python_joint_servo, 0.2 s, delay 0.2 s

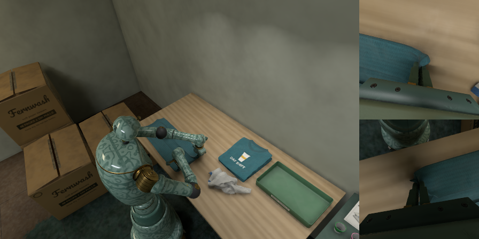R joints 51 22 -76 111 86 -110 114, 341 -20 33, -1 15 -99, -4 99 15, 5. L joints 68 -10 -71 42 85 -109 -93, 535 -8 32, -1 14 -99, 4 -99 -14, 6. Torso joints 344. Base. Camera -5 -960 1428, 31 68 -67, 84 -52 -14
right.servo_j([0.884, 0.380, -1.327, 1.939, 1.509, -1.928, 1.988])
right.gripper.move(0.005)
left.servo_j([1.187, -0.169, -1.245, 0.735, 1.475, -1.911, -1.621])
left.gripper.move(0.006)
torso.move(0.344)
base.move(0.000, 0.000, 0.000)

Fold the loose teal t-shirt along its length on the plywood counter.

right.servo_j([0.968, 0.311, -1.361, 1.939, 1.612, -2.030, 2.124])
right.gripper.move(0.006)
left.servo_j([1.208, -0.063, -1.249, 0.915, 1.585, -2.007, -1.523])
